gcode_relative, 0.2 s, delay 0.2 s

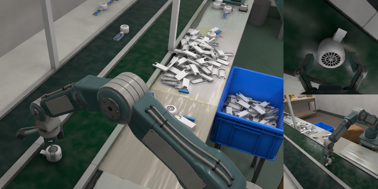R 638 -143 28, 0 0 -100, 59 -81 1, 65. Base. Camera 102 444 868, 28 -74 -61, -93 -38 4

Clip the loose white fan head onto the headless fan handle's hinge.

G91 G1 X-0.2 Y0.6 Z0.3 A0.0 B0.1 C0.2 S25.4
